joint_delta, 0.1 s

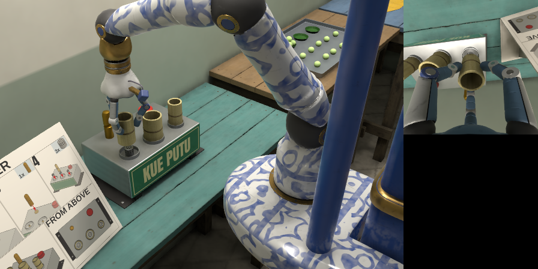R joints -67 30 -57 100 27 66 -51, 466 184 952, -1 0 -100, 60 80 0, 40, tips 0 -26 146, 24 14 146, -25 15 146. Torso joints 466. Base. Camera -276 788 1573, 52 -63 -57, -77 -63 0

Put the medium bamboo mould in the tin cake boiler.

R501500501505501495498486t500513495i483491493m516490493 B500500500
